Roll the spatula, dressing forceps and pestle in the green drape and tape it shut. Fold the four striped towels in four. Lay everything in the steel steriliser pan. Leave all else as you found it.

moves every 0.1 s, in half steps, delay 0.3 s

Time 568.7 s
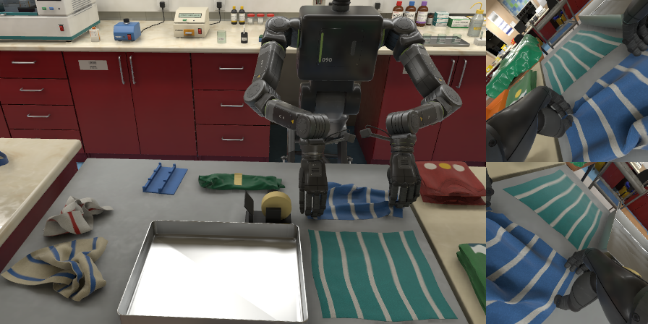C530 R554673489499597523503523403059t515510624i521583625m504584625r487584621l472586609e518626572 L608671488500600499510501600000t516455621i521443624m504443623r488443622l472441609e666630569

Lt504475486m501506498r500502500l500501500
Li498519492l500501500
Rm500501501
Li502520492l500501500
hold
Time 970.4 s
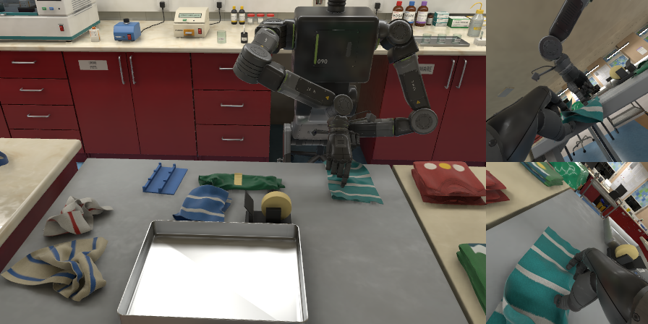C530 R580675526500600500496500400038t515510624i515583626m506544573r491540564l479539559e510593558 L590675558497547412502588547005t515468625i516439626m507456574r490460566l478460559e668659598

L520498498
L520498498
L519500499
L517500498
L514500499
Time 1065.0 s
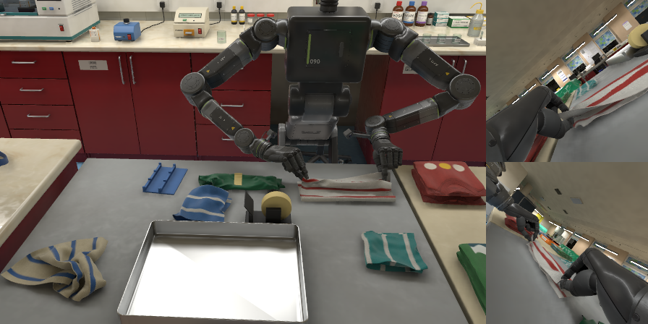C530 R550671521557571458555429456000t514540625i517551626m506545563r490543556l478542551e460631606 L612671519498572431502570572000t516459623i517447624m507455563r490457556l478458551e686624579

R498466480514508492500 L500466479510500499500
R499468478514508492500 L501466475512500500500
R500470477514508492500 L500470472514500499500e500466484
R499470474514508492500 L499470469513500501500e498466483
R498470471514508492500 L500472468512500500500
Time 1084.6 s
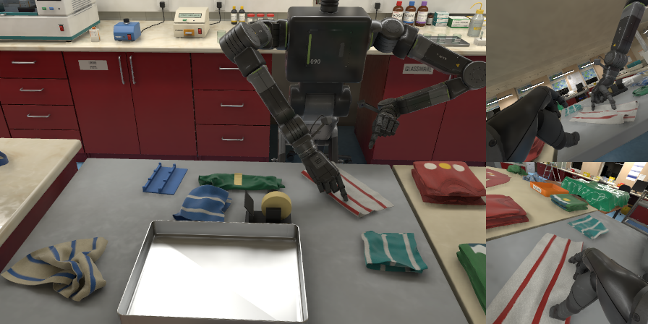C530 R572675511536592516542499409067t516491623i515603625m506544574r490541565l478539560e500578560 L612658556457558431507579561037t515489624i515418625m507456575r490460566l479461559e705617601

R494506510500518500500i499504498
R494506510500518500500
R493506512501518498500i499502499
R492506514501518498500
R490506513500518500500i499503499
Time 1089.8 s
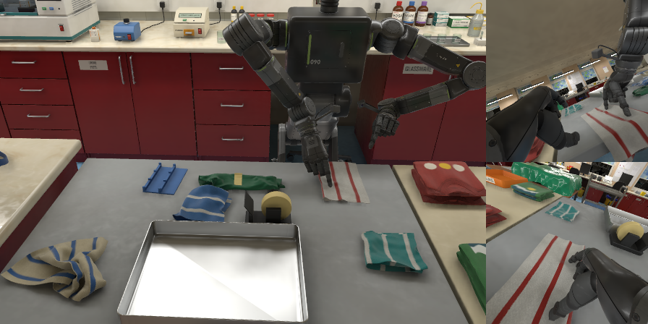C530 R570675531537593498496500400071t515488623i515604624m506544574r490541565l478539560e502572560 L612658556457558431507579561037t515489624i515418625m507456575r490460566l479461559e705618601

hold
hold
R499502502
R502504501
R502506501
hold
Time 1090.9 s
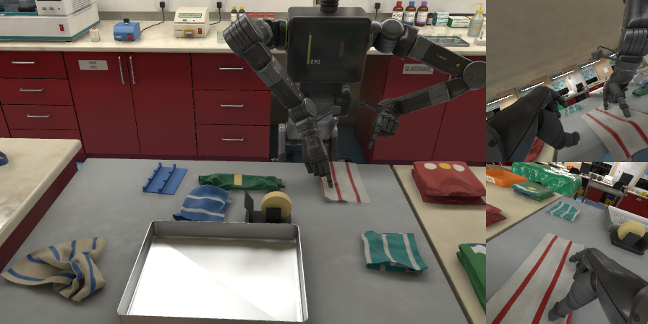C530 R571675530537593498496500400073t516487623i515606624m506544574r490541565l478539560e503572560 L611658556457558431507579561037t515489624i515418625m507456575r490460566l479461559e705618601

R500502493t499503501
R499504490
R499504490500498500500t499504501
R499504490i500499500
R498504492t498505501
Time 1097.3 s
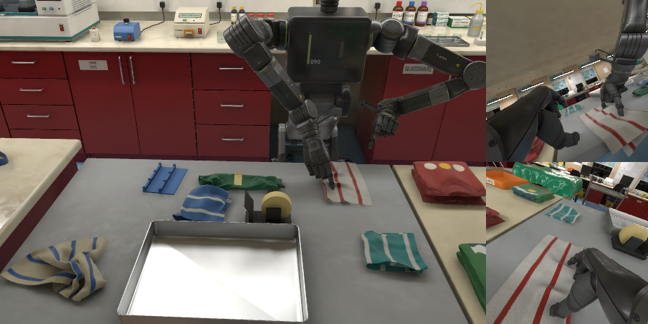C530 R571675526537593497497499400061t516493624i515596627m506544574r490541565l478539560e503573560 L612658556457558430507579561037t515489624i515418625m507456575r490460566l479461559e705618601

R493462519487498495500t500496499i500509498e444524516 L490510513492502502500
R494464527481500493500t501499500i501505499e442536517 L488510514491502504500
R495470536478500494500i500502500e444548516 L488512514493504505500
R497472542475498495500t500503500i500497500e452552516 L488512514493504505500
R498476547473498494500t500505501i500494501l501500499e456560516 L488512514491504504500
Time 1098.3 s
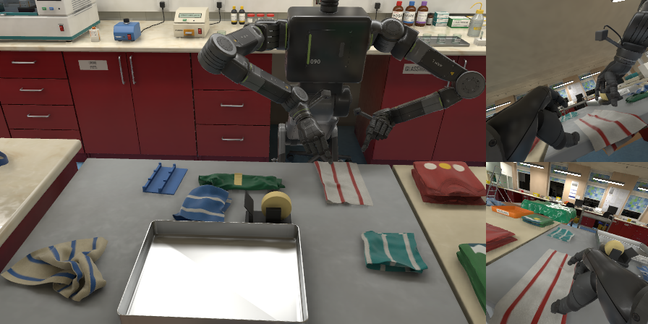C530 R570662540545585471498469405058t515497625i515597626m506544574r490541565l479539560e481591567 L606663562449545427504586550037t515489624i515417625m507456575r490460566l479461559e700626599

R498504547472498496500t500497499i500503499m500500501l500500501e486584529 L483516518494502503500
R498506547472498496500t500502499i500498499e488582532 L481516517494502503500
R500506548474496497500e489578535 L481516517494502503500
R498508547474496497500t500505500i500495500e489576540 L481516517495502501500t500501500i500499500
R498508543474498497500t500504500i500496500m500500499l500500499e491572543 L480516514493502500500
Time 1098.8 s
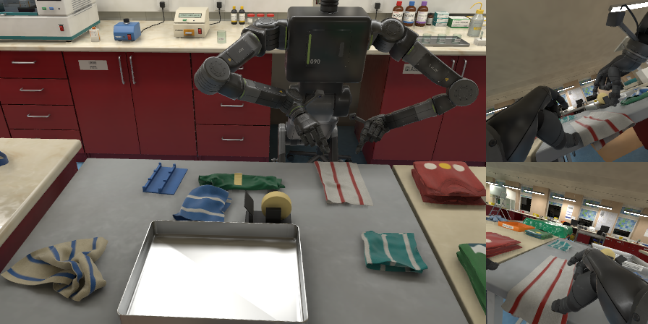C530 R569661549547576456498451413055t515499625i515595626m506544574r490541565l479539560e477607572 L603666565447540425503589546039t515490624i515416625m507456575r490460566l479461559e697631598

R499510541474498497500t500509501i500491501m500500497r500500498l501500498e492568546 L479516513495502501500
R499510538474498497500t500501500i500499500m500500499r500499501l501500500e492560546 L480518511494502503500
R498512536474498497500t500505500i500495500r500499500l501500500e494554547 L481518510494502503500
R500514532473498498500t500499500i500501500m500500502r500500501l500500501e495550545 L483516506495502501500
R499516530473498498500e497548545 L483516502495502501500
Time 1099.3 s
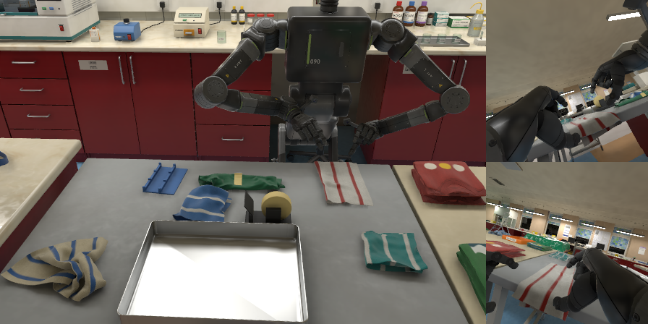C530 R569663560550564441498433426041t515508625i515585626m506544573r490541565l479539559e475625581 L598671569445535424502591541040t515491624i515416625m507456575r490460566l479461559e691637598

R500524528474498501500e504544537 L483518497496500500500
R499530525474500501500t500500499i500500499e508540535 L482518494496500500500
R500536523474500501500t500503500i500497500m500500499l500500499e515538530 L482516492496500500500
R500540521475500499500t500501500i500499500m500500499l501500500e515538530 L481516489496500500500
R499544513475500499500m499500500l501500500e518534524 L482518487496500500500
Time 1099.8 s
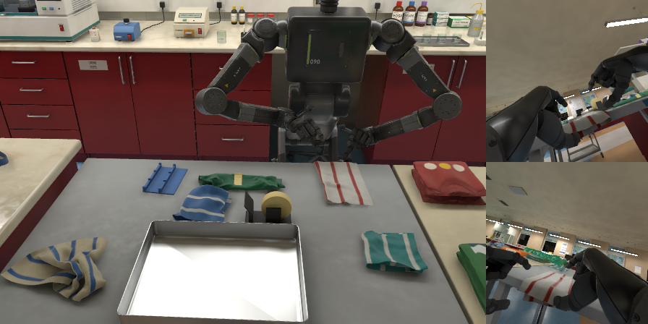C530 R569667568551548428499417444042t515508625i515586626m506544574r490540566l479539560e474639594 L593675569444530423501593536040t515491624i515415625m507456575r490460566l479461559e685644597

R498544503475500499500m500500501l500500501e517532523 L483518486
R498540487478500501500e513526521 L485514487497500501500
R496536475483500502500e511518513 L485512487497500501500
R495528472488500500500 L488510489
R498520476493500500500 L493508492498500499500
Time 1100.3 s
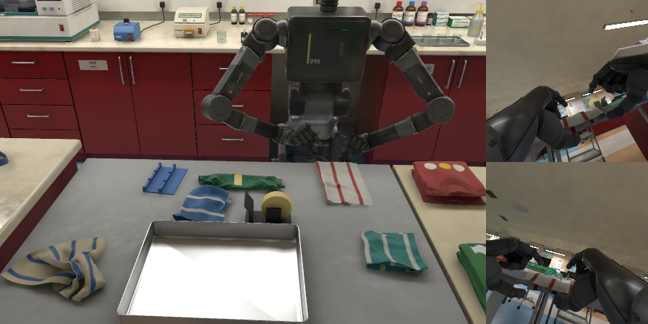C530 R569676570551532420498408461040t515509625i515584626m506544574r490540566l479539560e478646599 L590679567444528422501594533040t515491624i515415625m507456575r490460566l479461559e680647596

R499512486496500500500l500500499 L496504495
hold
hold
hold
hold
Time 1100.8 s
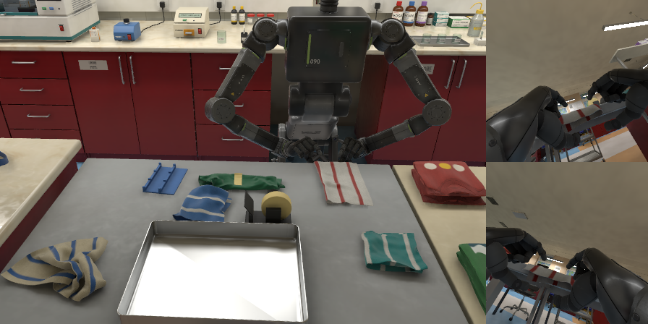C530 R568682565551526418499405470040t515509625i515584626m506544575r490540566l479539560e481649600 L587681565444526421501595531040t515491624i515415625m507456575r490460566l479461559e677648595

L501500498
L502500497
R498502499
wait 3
R501498494 L500500496
R502496489 L500500488
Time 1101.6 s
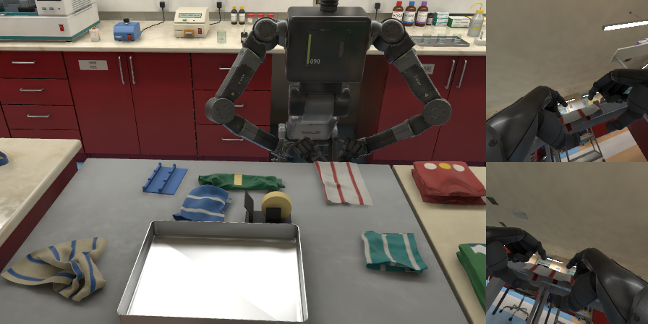C530 R568682565551526418499405469040t515509625i515584626m506544575r490540566l478539559e481649600 L588681564444526421501595531040t515491624i515415625m507456575r490460566l479461559e677648595

R501496482 L499498481
R501496478 L500498477
R501494470 L500498472
R502494469 L501500470500498500500
R501494470502500501500 L501500470
R501496475 L502500473
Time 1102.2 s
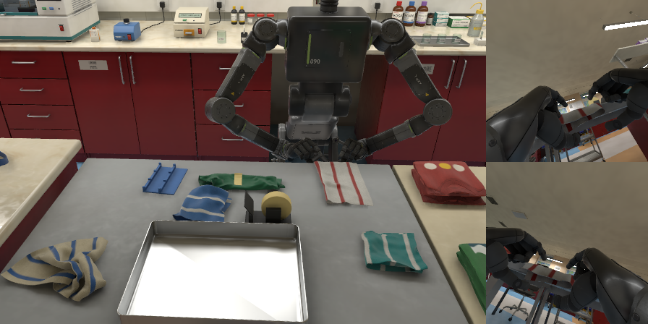C530 R568682561551526418499405469040t515509625i515584626m506544575r490540566l478539559e481648599 L588681561444526421501595531040t515491624i515415625m507456575r490460566l479461559e677647593

R499496481 L500498479
R501496487 L501498487
R500492496 L499494497
R500486504t500501500i500499500 L500490507
R500486512t500504500i500496500m500500499 L500488512t500495500i500505500m500500499r500500499
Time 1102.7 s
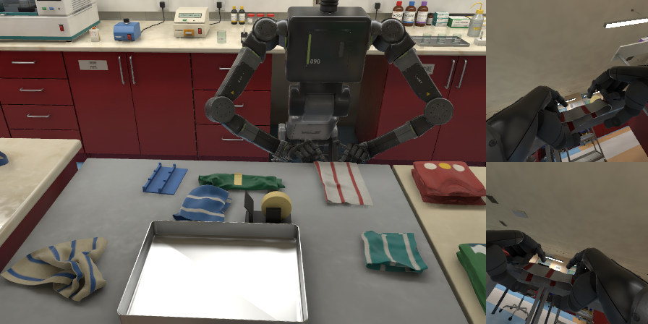C530 R569681555551527418499405469040t515509625i515584626m506544575r490540566l478539559e481647597 L588681555444526421501595531040t515491624i515415625m507456575r490460566l479461559e677647592

R501486514t500501500i500498500e497496498 L501490514t500498500i500502500
R500490512502500501500t500501500i500498500 L500490512503500499500t500498500i500502500
R499490509504500500500t500506500i500494500m500500499r500500499l500500499 L499492509504500500500t500493500i501506500m500500498r500500498l500500499
R500492504t500504500i500497500m500500501r500500501l501500500 L500492504504500500500t500501500i500501500m500500501r500500501l500500501
R501492503504500500500t500503500i500496500m500499500r499500500 L499492502504500500500t500496500i500505500m499500500r500499500l500500499
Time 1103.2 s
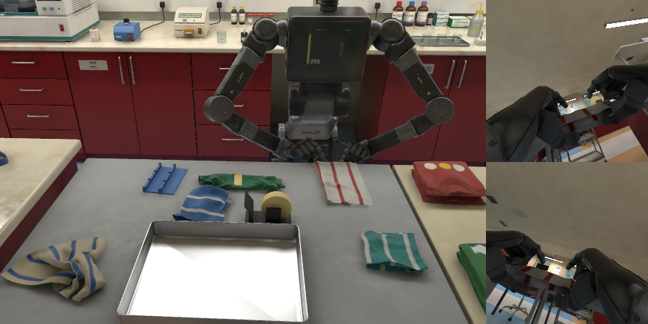C530 R569678557551527418499405469037t515511625i515582626m506544574r490540566l478539559e480646597 L588679556445526421501595531036t515488624i515418625m507456574r490460566l479461559e678646592

R500494500504500500500i500499500m500500501r500500501l500500501 L500492500504500500500t500499500i500501500m500500501r500500501l500500501
R500496500504500500500t500502500i500497500 L501492498504500500500t500497500i500503500
R501496498505500499500t500507499i500492499m500500498r500500498l500500499 L501494498504500500500t500492499i500508499m500500498r500500498l500500499e504492493
R499496497t500504500i500496500m499500500r499500500l501500500 L498492499504500500500t500496500i500504500m500500501r499500500l501500500
R499496497504500500500t500502500i500497500m500500501r499500500 L498494499505500499500t500497500i500503500m500500501l501500500
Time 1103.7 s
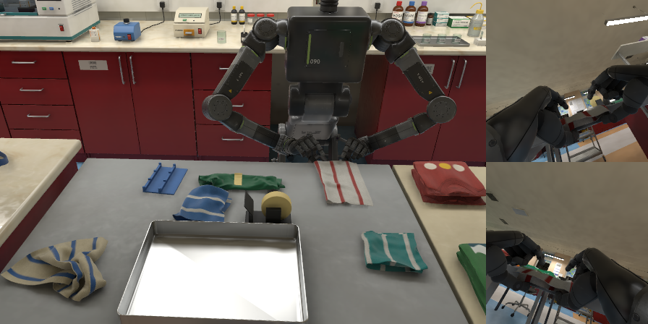C530 R569677558550530419500406465030t515515625i515577626m506543574r490540566l479539559e478645597 L588678557445529422501594535030t515484625i515423626m506456574r490460566l479461559e680645593

R498496499504500500500t500506499i500494499m500500499r500500499l500500499 L499492497505500499500t500494499i500507499m500500499r500500499l500500499
R501496498505500499500t500503500i500498500m500500501r501500500l500500501 L502492497504500500500t500501500i500501500m500500501r500500501l500500501
R499496497505500499500t500503500i500496500m500501500l501500500 L499494497504500500500t500497500i500504500m499500500r501500500l500499500
R499496497504500500500t500500501i500500501m500500501r500500501l500500501 L499494497504500500500t500500501i500500501m500500501r500500501l500500501
R499494497506500501500t500501500i500499500 L499492497505500499500t500498500i500502500
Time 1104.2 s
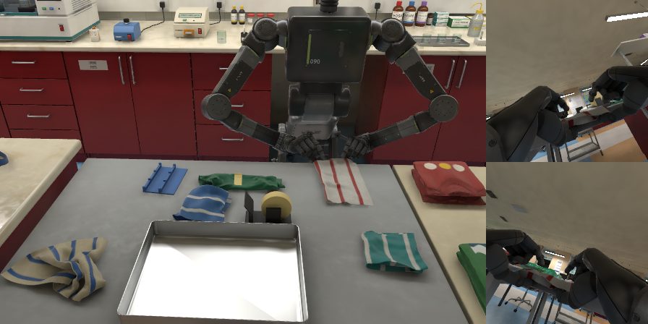C530 R569676558551533420499408462021t515521624i515570625m506543574r490540565l479539559e477644597 L588677557445533423501592539020t515478624i515430625m506457574r490460565l479461559e681644592

R501494498507500500500t500507499i500494499m500500499r500500499l500500499 L501492498507500500500t500493499i500507499m500500499r500500499l500500499
R500492500507500500500t500505500i500496500m500500501r500500501l501500500 L500492500507500500500t500495500i500503500m500500501r500500501l501500500
R500494500506500501500t500502500i500497500m500501500r499500500 L499492502506500501500t500497500i500503500m500499500r500499500
R500494500504500500500t500506499i501494499m500500498r500500498l500500498 L499494502504500500500t500501500i500500501m500500501r500500501
R500494500504500500500t500499500i500499500m500500501r500501500l499500500 L500496500504500500500t500499500i500502500
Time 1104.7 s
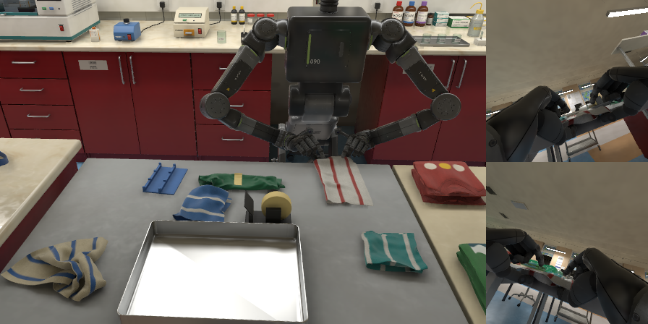C530 R569675557551537422499410457015t515525624i515567625m506543574r490540566l478539560e476643597 L588675556445536425501590543015t515475624i515434625m506457574r490460566l478461559e682642591

Rt500503499i500496499m500499500r501500500l500500499 L500496500t500494499i501507498m500500499r500500498l500500499
R499496502503500499500t499499501i499503501m500500501r500500501l500500501 L500496500503500499500t500499500i500500499m499500500r500500499l499500500
Rl501500501 Li499497500m500500501r500500501l500500501
Lm500500501r500500501l500500501
L500500500
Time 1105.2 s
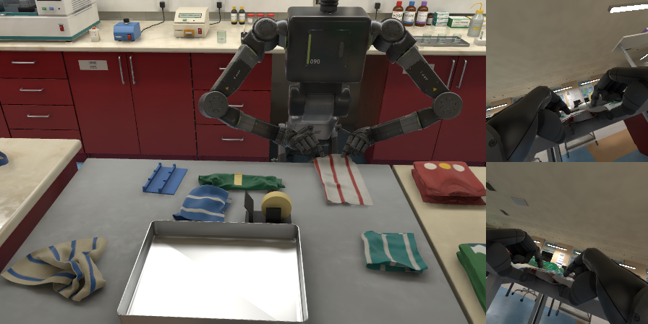C530 R569674557551540424499412453008t515529624i516562625m506543574r490540565l478539559e475642597 L588674557445539427501589547008t515470624i516438625m506457574r490460566l479461559e683641592

hold
Rt500501500i500499500 Lt500498500i500501500
Lt500494499i501505499m500500498r500500499l500500498
R499500497503500499500t500504499i500496499 L501500498503500499500t500500501i500500501m500500499r499500500l500500499
R499500497505500499500t500502500i500498500 L501500498504500500500t500497499i500503499r500500499
R499498497507500500500i500498500 L501498498507500500500t500500501i500500501m500500501r500500501l501500501
R498498499507500500500t501505499i501494499m500500499r500500499l500500499 L498498499507502500500t500499500i500502500
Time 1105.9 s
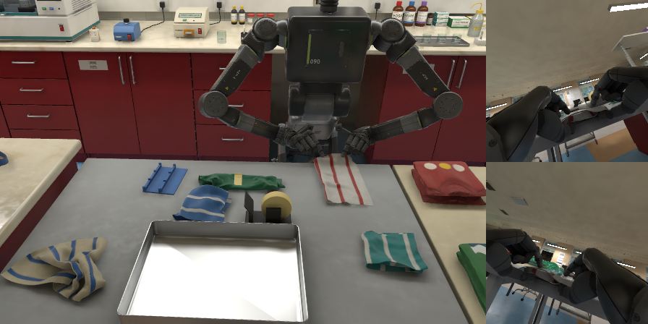C530 R569674558551540424499412453008t515530625i515563626m506543574r490540566l479539560e475642597 L588674557445540427501588547005t515468624i516439625m506456574r490460566l478461559e683641592

Rt501512496i502488496m500500497r500500497l500500497 L498498499507502500500t500495499i500505499m500500499r500500499l500500499
R498500499503502499500t501515495i502486495 L499500497504500500500t500499500i500501500m499500500r500500499l500501500
R500502500504502500500t501510497m500500497r500500497l501500497 L500500500504500500500t500496499i500504499m500500499l500500499
R501504503504500500500m500500497r500500497 L501502503504500500500t500501501i500499501m500500501r500500501l500500501
R501504503504500500500m500500497l501501498 L501504503t500497501i501503501
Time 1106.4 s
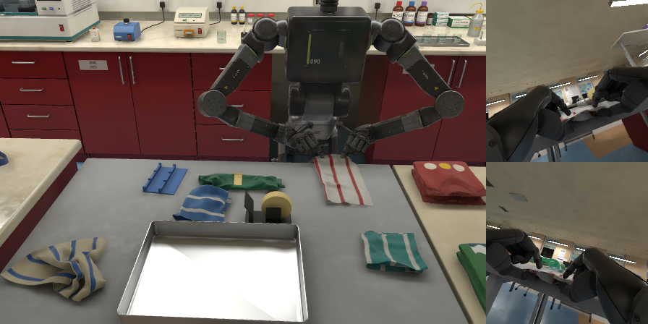C530 R569674557551544426498414448000t516537623i516555624m506543573r490540565l479539558e474642597 L588674557444544429502586552003t515467624i516440625m506457574r490460566l479461559e684640592

Rt501508497m500500497r500500497l500501498 Li500503501
Rm500500497l500500498 Lt500495500i501506500
Rm500500497r500501497l500500498 Lt500494499i501507499
Rm500500497l500501498 Lt500494500i501507499
Rm500500497 Lt500493500i501507498
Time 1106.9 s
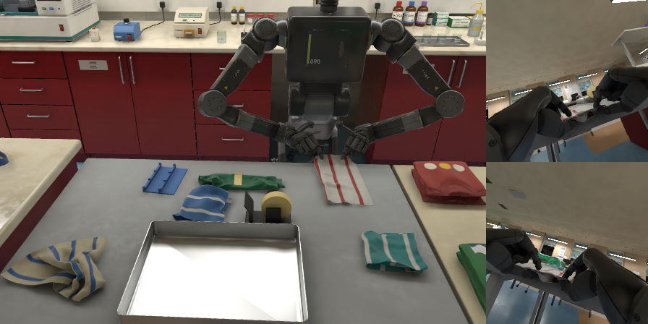C530 R569675558550546427498416446000t516540622i517554623m507544568r490540560l479540554e474642597 L588675557444546431502584554000t515463625i516443626m506457574r490460566l478461560e685640592

Rm500501498r499501499l500501499 Li500504499
Rl500501499 L500498500t500490496i501509497m500500499r500500499l501500499
Rm500501499r500501499 Lt501484494i502514495m500500497r500500497l501500497
Rr500501499 Lt502479493i504521492
Lm500500497r500500497l501500497
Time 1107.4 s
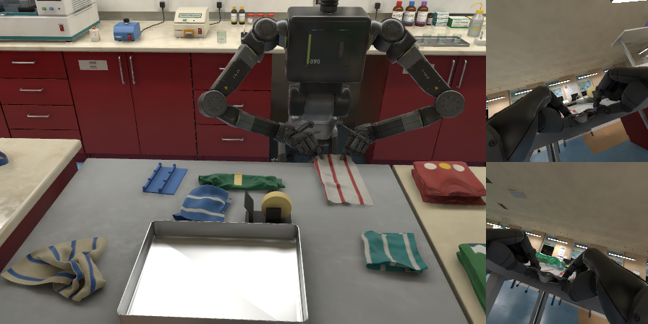C530 R569675558550546427498416446000t516540622i517554623m507544563r490541557l479541552e474642597 L588675557444546431502584554000t515462626i517447626m506457574r490460566l478461560e685640592

Rr500501499 Lm500500497r500500497l501499497
L500498500m500500497r500500497
R500494500503500499500 L498494499503500499500m500500497r500500497l500500498
R498488499505500499500e495490493 L498488499505500499500m500500497r500500497l500500498
R499480497507500500500 L499482497507500500500m500500497l500500498
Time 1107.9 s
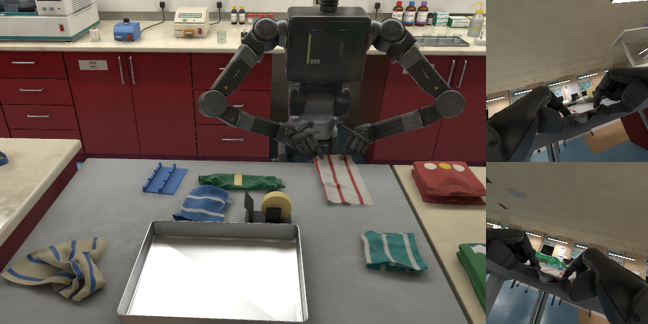C530 R569675558550546427498416446000t516540622i517553623m507545563r490542556l478542551e474642597 L588675557444546431502584554000t515461626i516447626m506456570r490460562l479461556e685640592

R500476496509500501500 L499476497510500499500m500500497r500499498l500499498
R502472497512500500500 L498472496512498500500m500500497e508482491
R502470497514498499500 L498470496514500499500m500499498r500499499l500499499e509480489
R499470497513498498500 L498472496513500501500r499499499l500499499
R499474497510500499500 L499474497512500500500m500499499
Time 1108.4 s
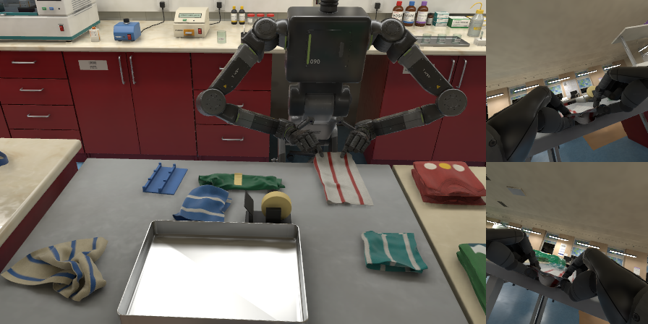C530 R569672557550549429498418442000t515540622i517553623m507545563r490543556l478542551e473640596 L588672557445549433502582558000t515461626i516447626m506456565r490460558l479460552e686638592

R501478498507500500500 L499478497507500500500r500499499
R501484498506500501500 L498484499505500499500r500498499
hold
Ri501492497 L500496500
hold
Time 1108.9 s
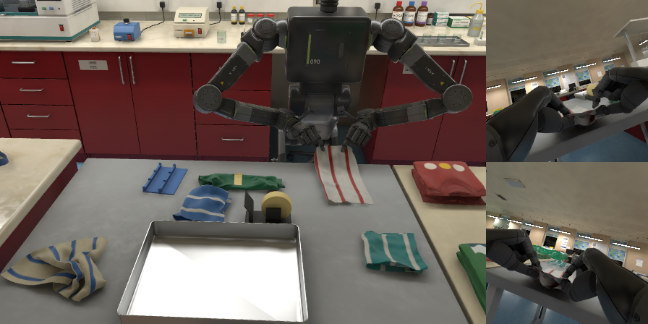C530 R569666557551555434498425434000t515541622i517553623m507545563r490543556l478542551e470636596 L588666556445556438502575566000t515461626i516447626m506455563r490459557l478459551e688635590

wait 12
L500498500502500501500
R500494496503500499500 L499494497504500500500
R500488493508500498500 L500490493509500501500
R501482487514500499500 L501484487512500500500
R501480482519500499500 L501478482517500498500
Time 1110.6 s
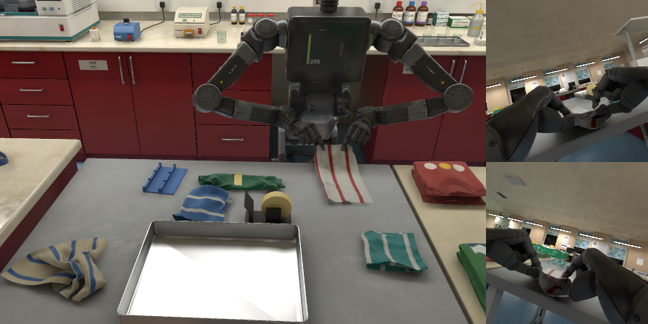C530 R569665557551557435498426433000t515541622i517553623m507545563r490543556l478542551e470636595 L587665556445557439502574567000t515461626i516447626m506455563r490457556l478459551e689634590

R501474478522500499500e494470478 L501474478523500500500
R502472476526500499500e494464474 L502470473526500499500
R503472471528500500500e494460474 L503472471528500500500
R501474470530500501500t501507498e493460475 L502474473529500498500
R501478470529500498500e493458475 L500478472529500498500
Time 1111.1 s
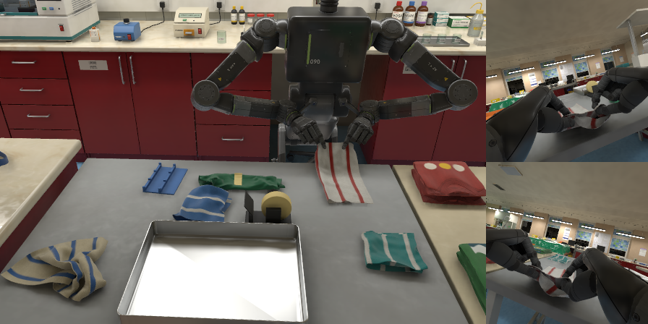C530 R569662554552563443497434425000t515541622i517553623m507545563r490543556l478542551e468632593 L588662553445564446502566575000t515462626i516447626m506455563r490457556l478459551e691630588

R498482471529500498500 L499482469529500498500
R497484468529500498500t501507498 L500484468528500500500
R497486468530500501500 L500486468531500499500e500452477
R498486467530500501500i502491497 L498488467531500499500e499450474
R499486465528500500500t501508498 L498486467529500498500e496450475
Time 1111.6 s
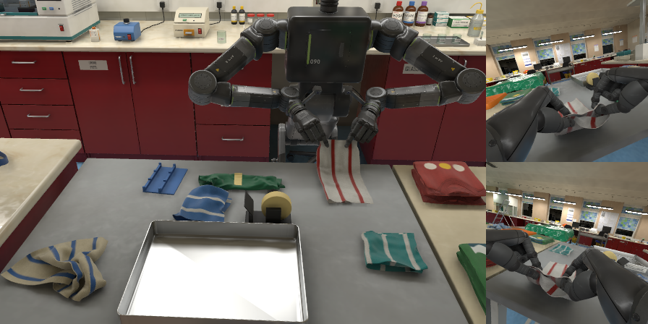C530 R570657547552575460497454411000t515541622i517553624m507545563r490543556l478542551e467622587 L588657547446575463503546589000t514462626i516448626m506455563r490457556l478459551e693620583

R499490465529500498500 L498490467529500498500e496454479
R498490467529500498500t501508497i501490496 L499490465529500498500
R497492466531500499500t501509497i501489496 L499494465529500498500
R497494466528500500500 L499496465529500498500
R498498464528500500500 L499498465529500498500
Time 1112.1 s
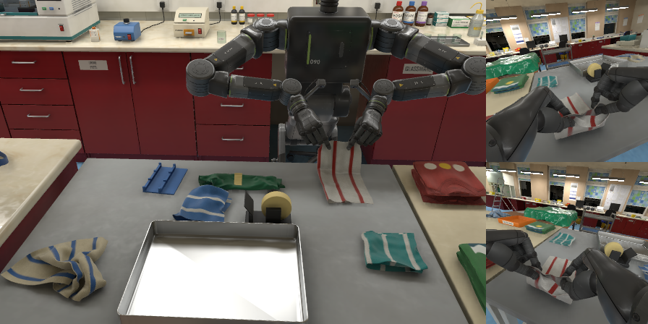C530 R570654540553582479497477403000t516541623i517554624m507545563r490543556l478542551e467611582 L588654539446582483503522597000t514462626i516448626m506455563r490457556l478459551e692608578

R499502465528498500500e512460479 L499500465529500498500
R498506464531500499500e515462478 L499506465528500500500
R499508465529500498500e519468479 L499508465528500500500
R497510468526500499500 L499510469526500499500
R499508474521500500500 L499508474522500499500
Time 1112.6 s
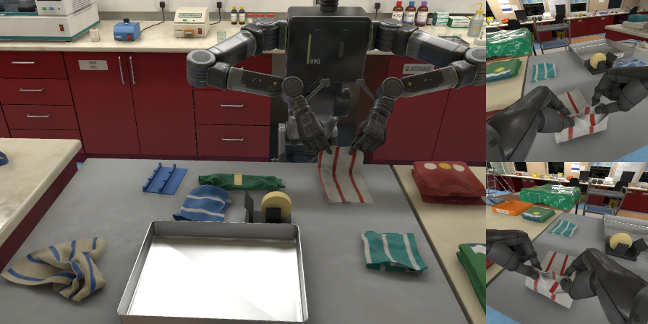C530 R569654531553585500497502400000t515541623i517553625m507545563r490543556l478542551e469602577 L587654531447585504503498600000t514462626i516448626m506455563r490457556l478459551e690599573

R499506481516500500500 L499508481516500500500
R500504488510500499500 L498504487510500499500e488488489
R499502495 L499502495505500499500
hold
hold
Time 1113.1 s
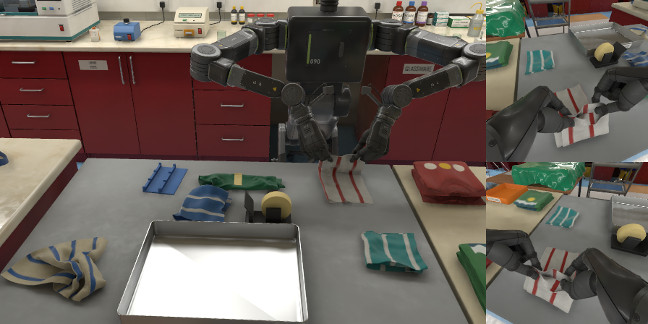C530 R569656524554583517497522402000t516541623i517553625m507545563r490543556l478542551e473596573 L587657524447582521503478597000t514462626i516448626m506455563r490457556l478459551e685595569

hold
L502498501
hold
hold
R500498504
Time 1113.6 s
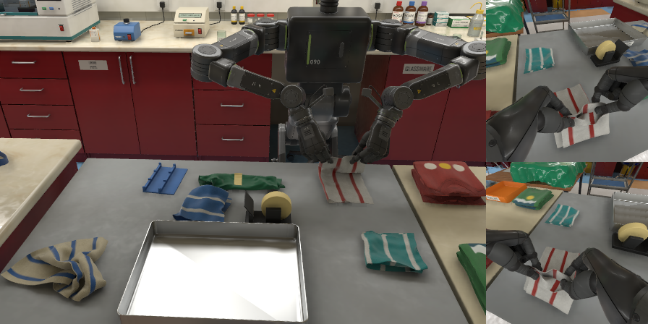C530 R569657524554582519497524403000t516541623i517553625m507545563r490543556l478542551e473596573 L587657523448582523503475597000t514462626i516448626m506455563r490457556l478459551e684593567

R500498504502500501500
hold
hold
hold
R499500497 L500498500502500501500
R501502494503500499500 L500500496504500500500
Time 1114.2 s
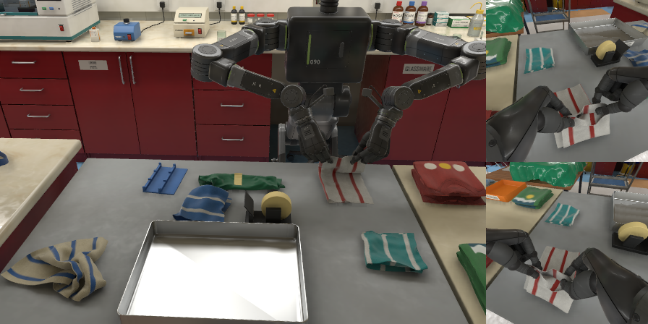C530 R569657524554582519497525403000t516541623i517553625m507545563r490543556l478542551e473596572 L587657523448582523503475597000t514462626i516448626m506455563r490457556l478459551e684593568

R502504489507500500500 L500504488507500500500
R502506485510500499500 L500506484510500499500
R500508479512500500500 L502508480512500500500
R501510478513500501500e523494483 L501508478514500499500
R501512475515500502500 L502512476514500499500
R503512474516500500500 L501512475514498499500
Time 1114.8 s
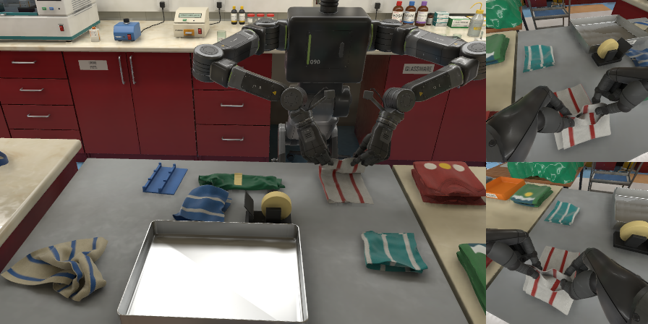C530 R569658522554581523497529404000t516541623i517554625m507545563r490543556l478542551e475596571 L587658521448581526503471596000t514462626i516448626m506455563r490457556l478459551e683593566

R502514473516500500500i502488495 L502514476514498499500
R502514473514500499500 L501512475514500499500
R501514475514500499500 L501514475514500499500e472510484
R501514475514502499500 L502516473516500500500e471510486
R502516476514500499500 L502518476516500500500
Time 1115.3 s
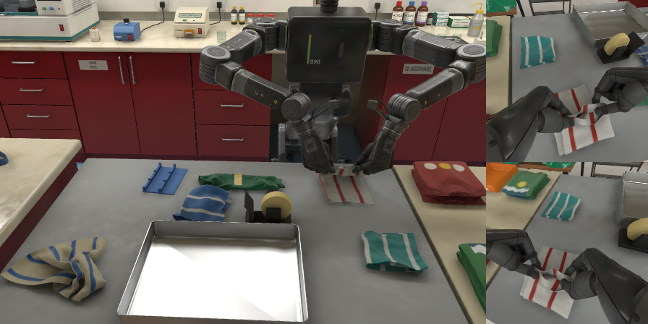C530 R570661516554578533497541409000t516542623i517554625m507545563r490543556l478542551e481597567 L588661515448577536502459591000t514462626i516448626m506455563r490457556l478459551e678595563

R503518474514500499500 L502518476514500499500
R502520473514500499500 L502520473514500499500
R502518473513500501500 L501518470514500499500
R501516475512500500500 L501516475512500500500
R501512478509500501500 L500512479509500501500
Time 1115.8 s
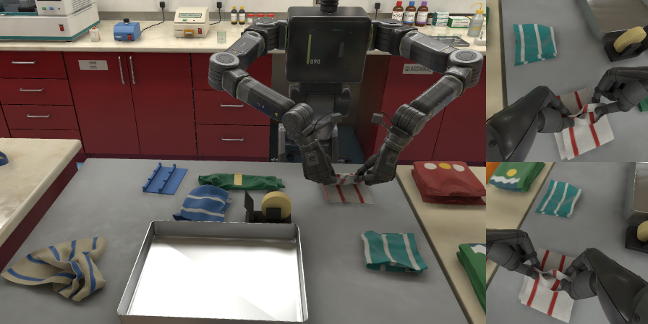C530 R570666509554572543498552415000t516542623i517554625m507545563r490543556l478542551e488601564 L588666509448572546503447585000t514462626i517448626m506455563r490457556l478459551e671598560

R500510484507502500500 L500510484505500499500
R500506488 L500506488505500499500
hold
R500500500500500500500
hold
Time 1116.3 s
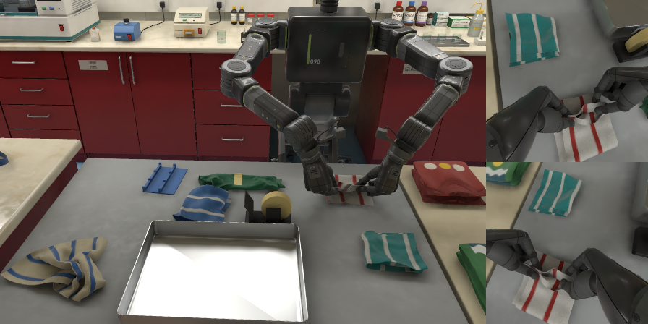C530 R571670503555567550497561421000t516542623i517554625m507545563r490543556l478542551e498606561 L589670502448567553503439579000t514462626i517448626m506455563r490457556l478459551e662603557

hold
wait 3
R497496501
hold
hold
hold
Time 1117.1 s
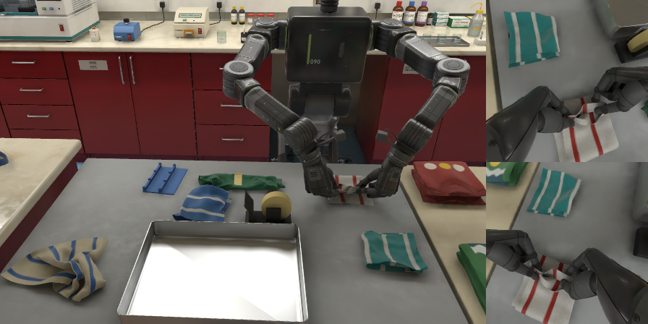C530 R571670502555567550497561421000t516542623i517554625m507545563r490543556l478542551e499606561 L589670502448567554503438579000t514462626i517448626m506455563r490457556l478459551e662603557

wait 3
Rt500506498i501492497m500500502r500499502l500499501
R501498503502498501500t500498500i500500499m500499504r500498507l500499503
R500498500t499494502i499505501m500499509r500498506l501497506
Rt499493502i499506501m500499505l501498507
R500498500t500492501i499507501r500500502
R500498500t501496500i500503500m499500502r500500502
R501498498t500495500i499504500r500500502
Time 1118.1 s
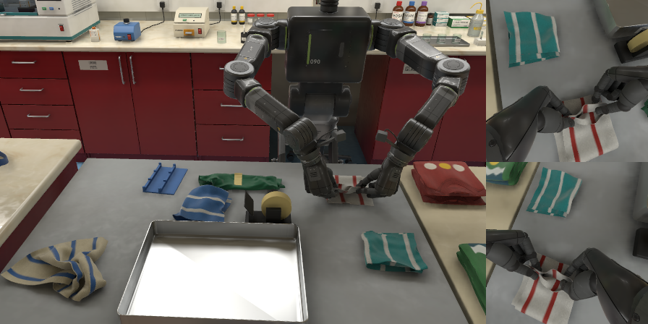C530 R570670502554567551498562421000t515539623i516555625m507544567r490541561l478540554e499606561 L589670502448567554502438579000t514462626i517448626m506455563r490457556l478459551e662603557

R500496496t500498500i500502500m500500502r500500502
R501496491t500495500i500505500m500500502r500500502
R498496487t500498500i500502500m500500502
R498494483t500495500i499506500
R500492479497500501500t500498500i499502500
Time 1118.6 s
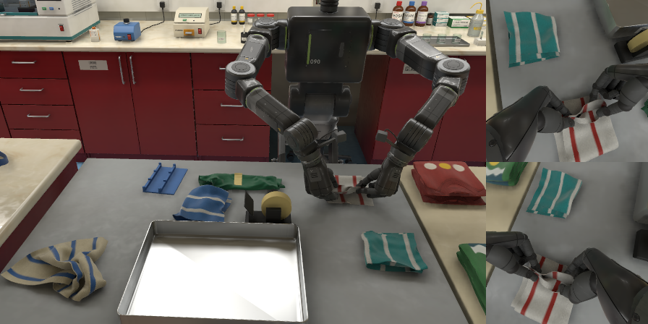C530 R571670501554567551498562421008t515531624i515563625m506544572r490541565l479539559e501606560 L589670502448567554503438579000t514462626i517448626m506455563r490457556l478459551e662603557

R501490478496500500500t500495500i499506500
R500488477493500500500t500498500i500502500
R499482481488500500500t500494500i500505500
R499474486484500500500t500498500i500502500e488480497
R500466493481500501500t500494500i500505500
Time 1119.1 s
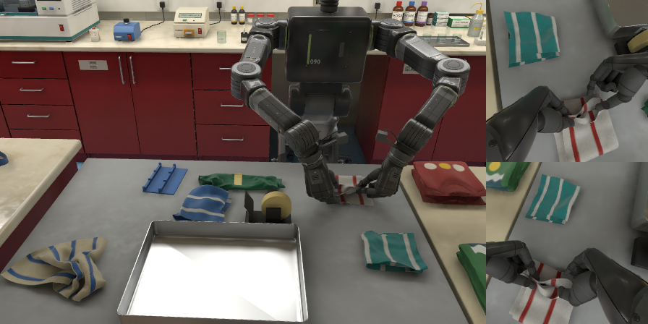C530 R571669496554567550498561421015t515526624i515568625m506544574r490540566l479539559e505606559 L589670502448567554502438579000t514462626i517448626m506455563r490457556l478459551e662603557

R499460497478500501500t500498500i500502500
R498460503477502500500t500496500i500504500
R498464508477502500500i500502500
R496468514477500500500t501497500i500503500
R497470517478500501500
